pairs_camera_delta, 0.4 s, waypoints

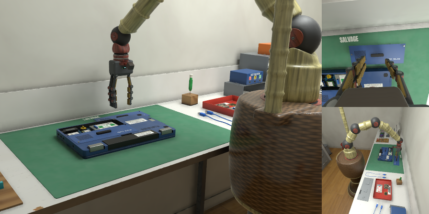R -169 -23 1445, -2 96 26, 80 -14 58, 66. Base. Camera 448, 2 -96 -27

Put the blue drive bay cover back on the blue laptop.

position x=+2 y=+14 z=+15 rotation rx=+0.4 ry=+0.1 rz=-0.1 | base forward=+0 left=+0 turn_left=+0.0
